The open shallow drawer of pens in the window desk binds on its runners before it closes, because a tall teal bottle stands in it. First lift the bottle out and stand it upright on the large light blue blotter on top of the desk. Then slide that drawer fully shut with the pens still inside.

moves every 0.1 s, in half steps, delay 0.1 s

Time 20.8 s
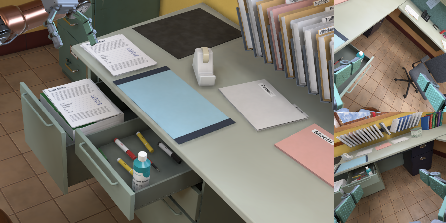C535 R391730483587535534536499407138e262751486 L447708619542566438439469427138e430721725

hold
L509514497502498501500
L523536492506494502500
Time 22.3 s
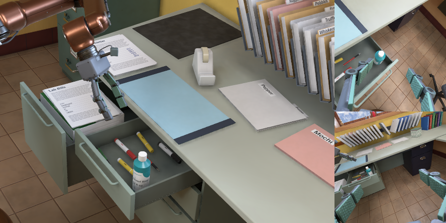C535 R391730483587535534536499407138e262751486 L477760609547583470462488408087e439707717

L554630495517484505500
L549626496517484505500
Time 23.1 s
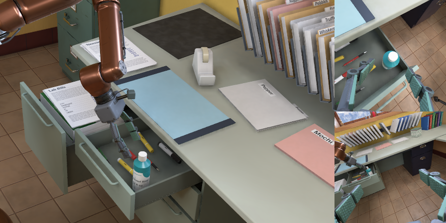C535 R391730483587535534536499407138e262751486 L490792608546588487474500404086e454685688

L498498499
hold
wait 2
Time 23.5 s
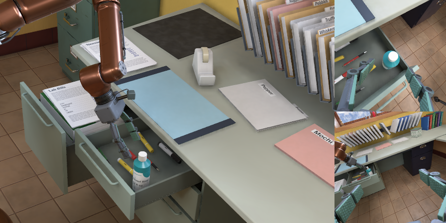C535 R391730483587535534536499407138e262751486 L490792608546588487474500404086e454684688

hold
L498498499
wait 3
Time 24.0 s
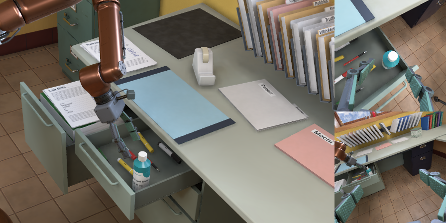C535 R391730483587535534536499407138e262751486 L490792608546588487474500404086e454684688

L502502499
L509520497
L521542494
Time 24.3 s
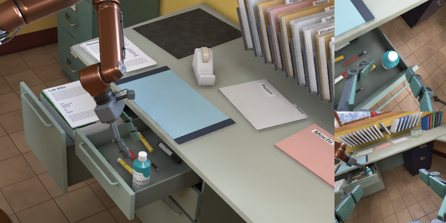C535 R391730483587535534536499407138e262751486 L490792608546588487474500404086e454684688

L534568489
L543582488e527462366
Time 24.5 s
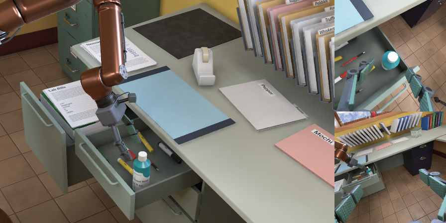C535 R391730483587535534536499407138e262751486 L491794607546588487474500404086e455682684

L542584485e525476359
L535576487500502500500e521496381
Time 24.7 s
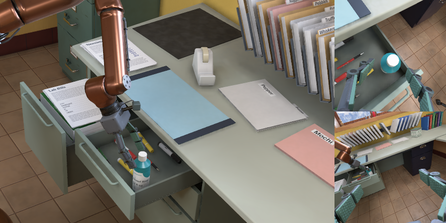C535 R391730483587535534536499407138e262751486 L495803606546588487474500404086e458679673

L528560490e515510413
L523546494500500500466
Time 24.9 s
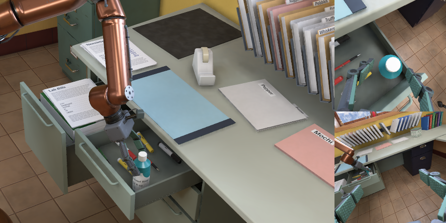C535 R391730483587535534536499407138e262751486 L498809605546588487473500404086e459678661

L514528496
L507516498
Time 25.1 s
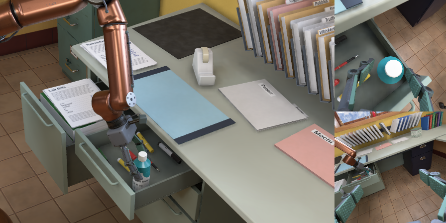C535 R391730483587535534536499407138e262751486 L500813604546588487473500404083e460679656

hold
hold
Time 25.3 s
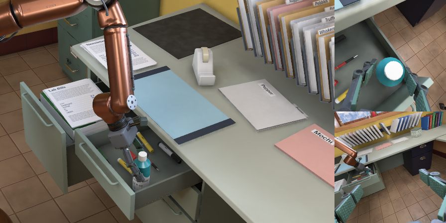C535 R391730483587535534536499407138e262751486 L501815604546588487473500404067e461680654

hold
hold
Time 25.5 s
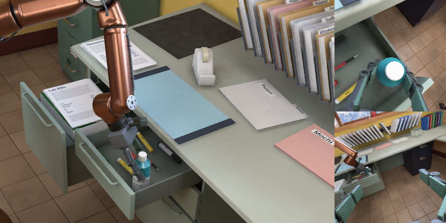C535 R391730483587535534536499407138e262751486 L501815604546588487473500404055e461680653

hold
L500474500500500500496
L500446500
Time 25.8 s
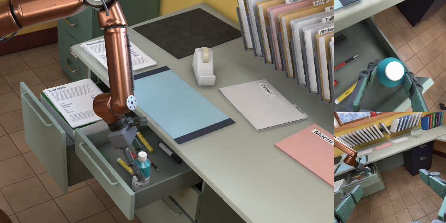C535 R391730483587535534536499407138e262751486 L501815604546588487473500404055e461680653

L502408501
L500380500
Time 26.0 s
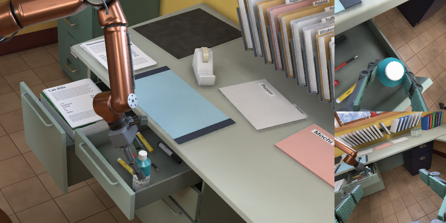C535 R391730483587535534536499407138e262751486 L501812604546588488473500404055e460679656

L500366500498498499500
L498364499498494499500
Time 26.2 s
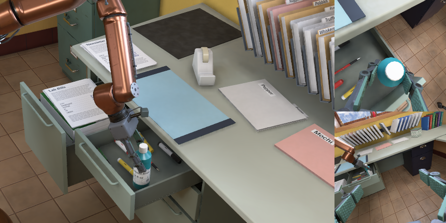C535 R391730483587535534537499407138e262751486 L501803604546588488473501404055e458676664

L498366501498490499500
L499370504500486500500
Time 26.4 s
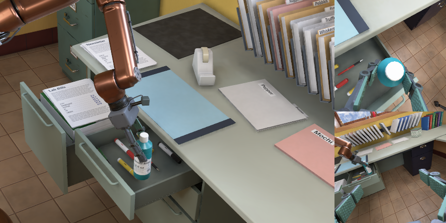C535 R391730483587535534537499407138e262751486 L501792604546588488474500403055e456676676

L505376512500482500500
L512386524501482498500e490580568
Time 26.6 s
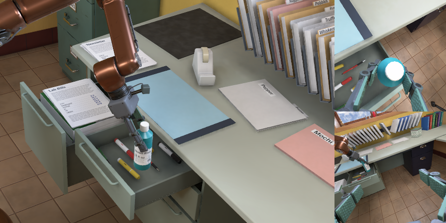C535 R391730483587535534537499407138e262751486 L501784604547588489477500403055e454682687

L519402541501482498500e489578559
L527418558501482498500
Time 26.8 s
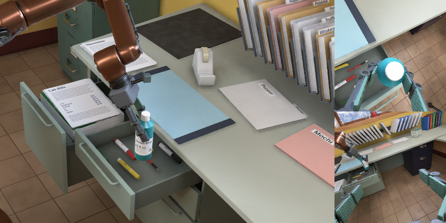C535 R391730483587535534537499407138e262751486 L502771606547588492483500401055e454690693

L534436577501480498500
L542452592501480498500
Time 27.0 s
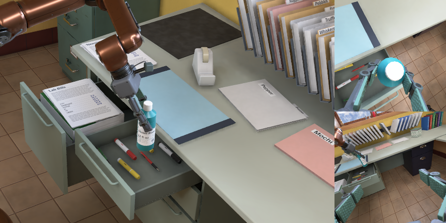C535 R391730483587535534537499407138e262751486 L503764610547588494487500401055e453696698

L549470608501478498500
L555484618501478498500
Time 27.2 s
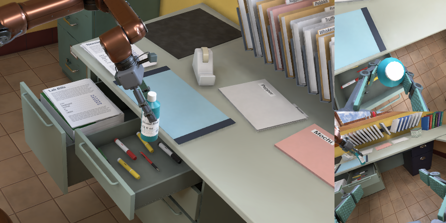C535 R391730483587535534537499407138e262751486 L506761614547588496491500400055e451703702

L559492626501476498500e462554549
L558496628500476500500e462542545
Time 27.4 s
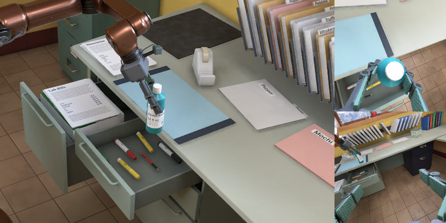C535 R391730483587535534537499407138e262751486 L511759625548588499498500400055e448709707

L558496628501476498500
L556496627502476499500
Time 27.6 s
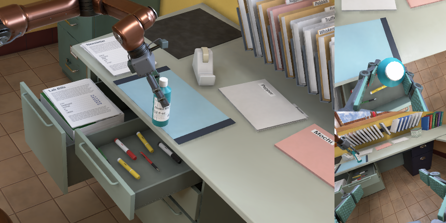C535 R391730483587535534537499407138e262751486 L516759636548588502505499400055e445713711

L553500622502478499500
L550504613502482499500
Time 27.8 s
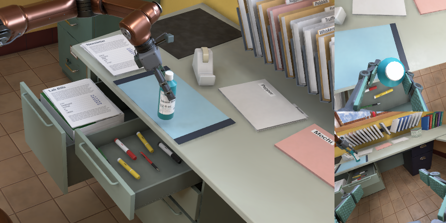C535 R391730483587535534536499407138e262751486 L521759646547588505511499401055e442716714

L540514591501488498500
L531520565
